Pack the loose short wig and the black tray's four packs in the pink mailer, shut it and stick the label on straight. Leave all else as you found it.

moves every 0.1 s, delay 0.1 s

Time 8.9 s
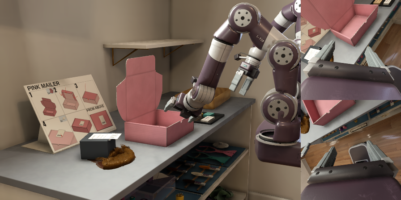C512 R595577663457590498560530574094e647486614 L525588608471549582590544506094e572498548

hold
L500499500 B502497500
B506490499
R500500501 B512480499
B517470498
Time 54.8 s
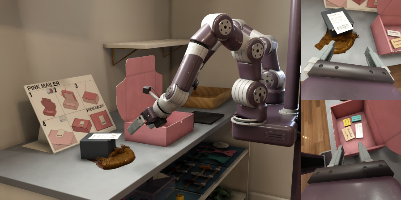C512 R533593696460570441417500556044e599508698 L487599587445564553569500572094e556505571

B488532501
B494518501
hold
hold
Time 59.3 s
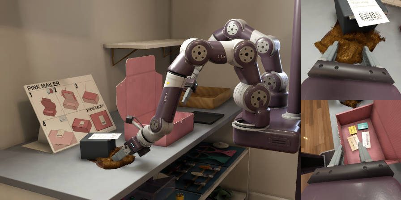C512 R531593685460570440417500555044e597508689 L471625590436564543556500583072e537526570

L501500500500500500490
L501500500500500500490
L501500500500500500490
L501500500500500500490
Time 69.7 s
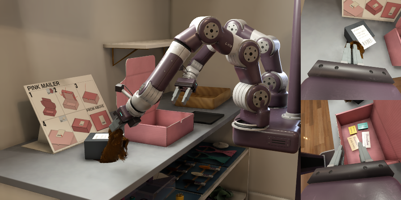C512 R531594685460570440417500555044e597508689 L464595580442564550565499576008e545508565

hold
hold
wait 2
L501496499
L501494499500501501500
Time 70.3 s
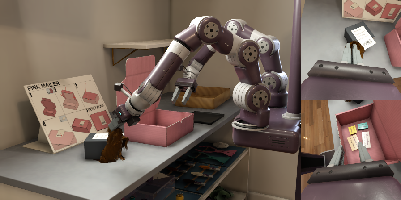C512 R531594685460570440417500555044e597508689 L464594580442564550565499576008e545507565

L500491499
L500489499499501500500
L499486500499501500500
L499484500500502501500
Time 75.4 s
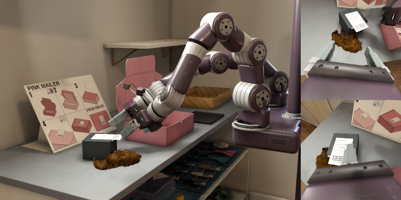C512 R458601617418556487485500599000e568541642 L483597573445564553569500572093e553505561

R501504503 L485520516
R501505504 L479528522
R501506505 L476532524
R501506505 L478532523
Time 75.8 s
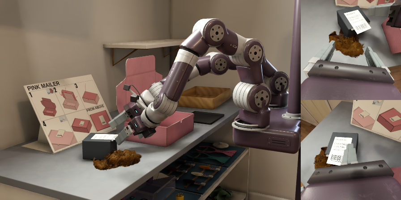C512 R458603618418556487485500599000e567543643 L475607581446565553570499572093e543514563

R502504503 L484530517
R502501502 L490526511
R502500501 L495519506
L499512503
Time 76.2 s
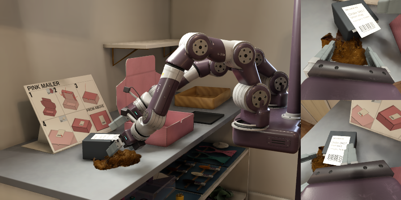C512 R458605619418556487485500599000e568544643 L469620587446565554570499572093e535523565

hold
L501500501
hold
L501499500
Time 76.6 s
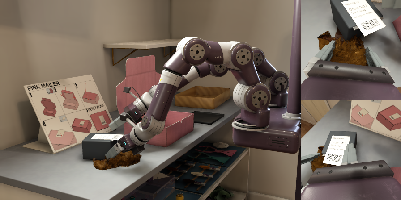C512 R458605620418556487485500599000e568544643 L468622588445564553569500572093e534524565

hold
hold
hold
R502499500
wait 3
L501500501
L501502501
L501504500
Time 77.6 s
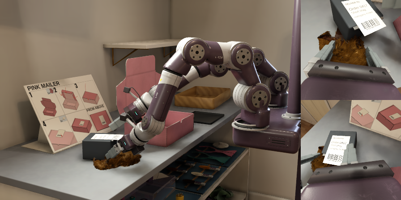C512 R458605619418556487485500599000e568544643 L468623588445564553569500572093e534525565

L501505500
L501505500
L501504500
L501504500
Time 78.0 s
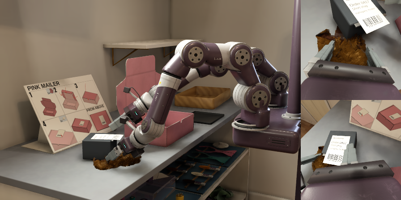C512 R458605619418556487485500599000e568544643 L468625587445564553569500572093e533527564

L502505501
L501498500
L501498500
hold
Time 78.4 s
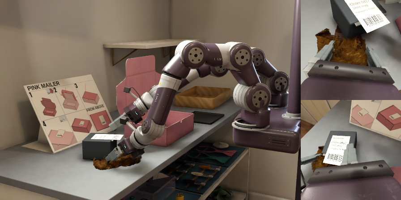C512 R458605619418556487485500599000e567545643 L468625587445564554569499572094e533527564

hold
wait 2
L501499501500500500490
L502500501500500501490
L502500500499500501490
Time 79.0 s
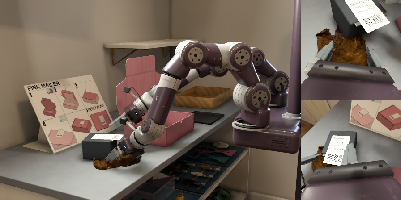C512 R458605619418556487485500599000e568545643 L468625588445564554569499572084e533527564

L501499500499500500490
L501500501500500500490
L501500501500500500490
L501500500500500500490
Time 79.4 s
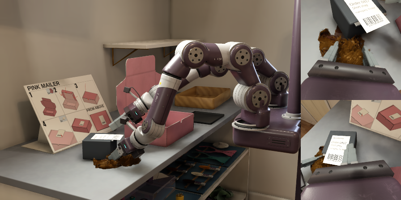C512 R458605619418556487485500599000e568545643 L468625588445564554569500572064e533527564

L501500500499500500490
L501499500499500500490
L501500500500500500490
L501500500500500500490
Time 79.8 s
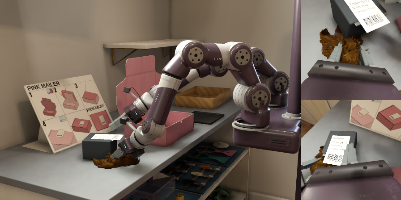C512 R458605619418556487485500599000e568545643 L468625588445564553569500572045e533527564

L501500500499500500490
L501500501499500500490
L501500501500500500490
L501500500500500500490
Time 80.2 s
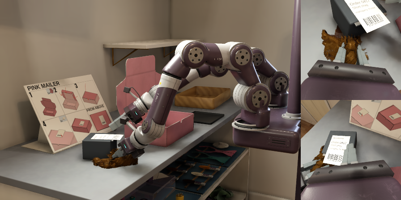C512 R458605619418556487485500599000e567545643 L468625588445564553569500572026e533527564

L501500500500500500490
L501500500499500500490
L501500501499500500491
L502501501500500500493
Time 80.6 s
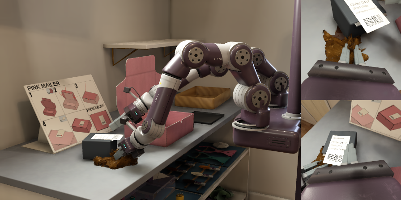C512 R458605619418556487485500599000e567545643 L468625587445564553569500572012e533527564

L502501501500500500494
L501501501500500500494
L501501501500500500494
hold
hold
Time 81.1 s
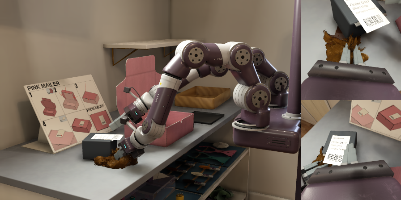C512 R458605619418556487484500599000e567545643 L468625587444564553569500572011e533527564

R501501500
R501503500
R501505500
R501506501
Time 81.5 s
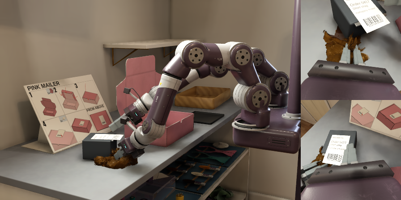C512 R458607619418556487485500599000e567546643 L468625587444564553569500572011e533527564

R501506501
R501506501
R501507501
R502509502
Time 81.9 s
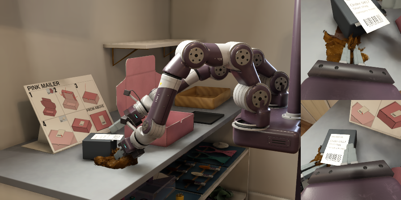C512 R458608619417555487484500599000e568548643 L468625587444564553569500572011e533527564

R502511503
R503513504 L501501501
R503514505
R503515506
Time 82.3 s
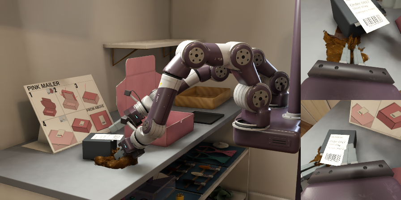C512 R458608620417554487484500599000e568550644 L468625587444563553569500572011e533527564

R503515507
R504515507
R504516507
R504515507
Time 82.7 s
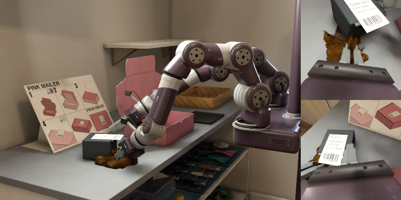C512 R458608622417553486484501599000e568550645 L468625587444563553569500572011e533527564

R504515507
R504515507 L500501501499500499500
hold
hold
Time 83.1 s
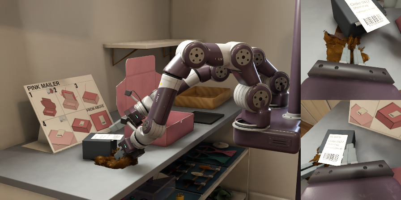C512 R458608622416553485484501599000e568550645 L468625587444564553569500572011e533527564

L501500500
R504516507 L501499499
L502497497
R504517507 L502494495500501499500
L503493493
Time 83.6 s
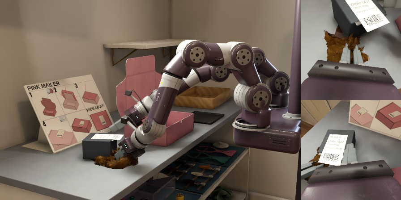C512 R458608622416553485483502599000e568550645 L469624586445564553569500572011e534526563

L503494492
L503495491
L504495490
L505495489
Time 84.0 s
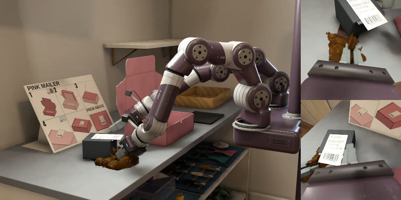C512 R458608622416553485483502599000e569550646 L470622582445564554570500572011e535524561

L505495489
L504495489
L504495489
L504494489499500500500
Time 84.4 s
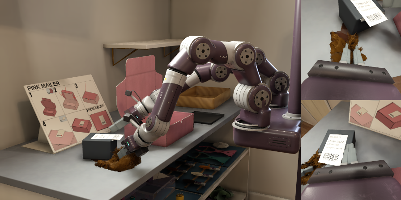C512 R458608622416553485483502599000e569550646 L472620578445564554570499572010e537523558

L504495491
L503497494
L502498496
hold
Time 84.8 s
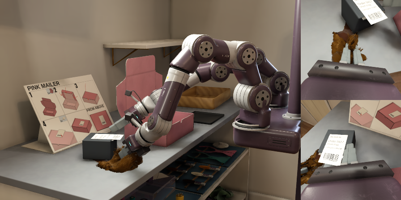C512 R458608622416553485483502599000e569550646 L474619574445564553570500572010e538522557

hold
hold
L501499499
L501499498
L502498496
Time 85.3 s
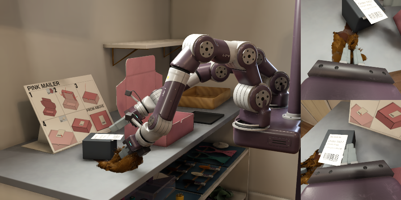C512 R458608622416553485483502599000e569550646 L474619573445564553570500571010e538522557

L502498493
L503498491
L504498491
L504497491
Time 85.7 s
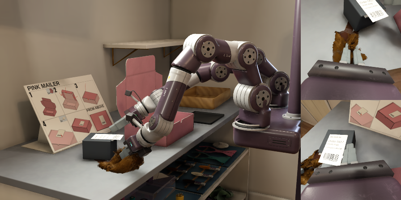C512 R458608622416553485483502599000e569550646 L475618570445564553570500571010e539521555

L503497491
L503498490
L503498491
L503498492
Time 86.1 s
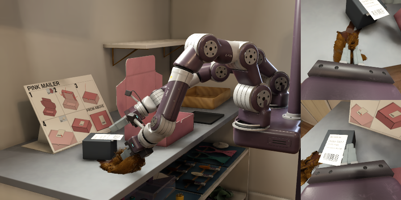C512 R458608621416553485483502599000e569550645 L476617566445564554570500571010e540521552

L503498493
L502499495
L501499497
hold
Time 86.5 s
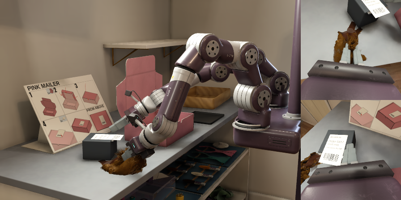C512 R458608621416553485483502599000e569550646 L477617563445565553570500571010e541521551

hold
hold
hold
hold
R504515508 L500495501
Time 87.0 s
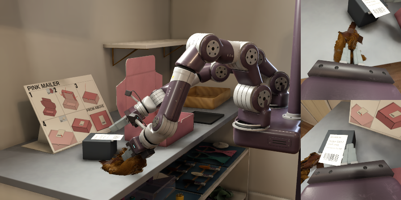C512 R458608621416553485483502599000e569550646 L477617563445565553570500572010e541521551

R504512507 L500490502
R504506506 L499481502
R505498504 L499473502
R511487504502501497500 L500466502
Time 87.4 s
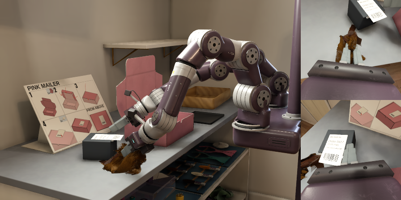C512 R459608622418555486484501599000e568547645 L476610564445565553570500572010e544516553

R519475503502499498500 L500462502
R533471506502496498500 L501460502501501500500
R545473512502494497500 L501458504501502500500
R555477519502492495500 L502456507501504501500
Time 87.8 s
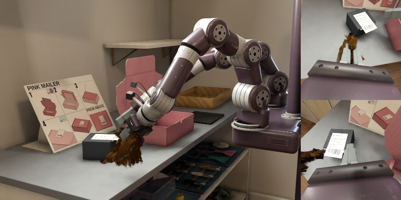C512 R470598625420557483479499598000e578532649 L475595566446565554571499571009e550507557

R559481524502491494500 L502453510500505501500
R559484528502489494500 L502452511501506501500
R555488534502488494540 L501455513501506501500
R549494541502486495540 L501457514501506501500
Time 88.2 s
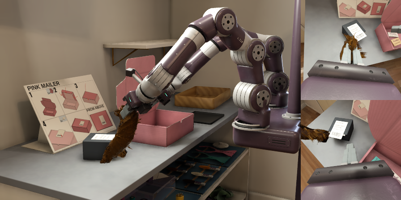C512 R494590637427563474465498594006e591511657 L476576570450563559576500565008e556499562

R544497547501484496538 L502457517501506501500
R542499551501483496500 L504463523501507501500
R541499553501482496500 L507469531501507501500
R540500553501482496500 L508480540501507500500
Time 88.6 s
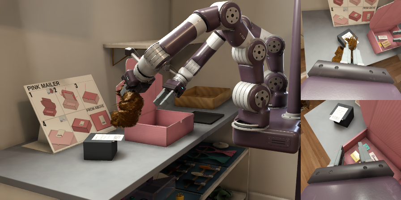C512 R511589657438567458443499582044e597504670 L477561580455562564581500558008e561495567

R538500553501483496500 L507486546500507500500
R537500552501483497500 L508488549500507500500
R534499548501485497500 L509488549500507501500
R527499536501489498500 L510489545501507500500
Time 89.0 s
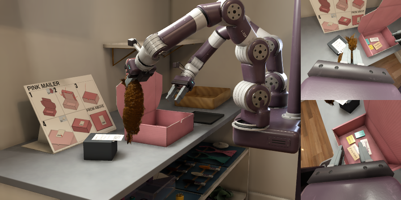C512 R527589679452570446426501567044e600503683 L480555601461563568587500550008e565492574

R518500523501493498500 L509491539501506500500
R508500511501496499500 L506493528501505500500
R503500503 L503495518
L502497508
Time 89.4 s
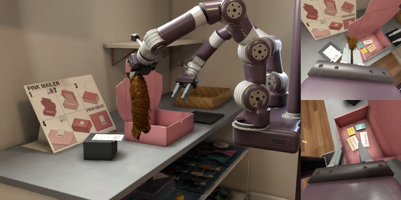C512 R531589685457571444421501562044e600504687 L482553614466562570590499544008e567492577

hold
hold
L501500500500501500500
hold
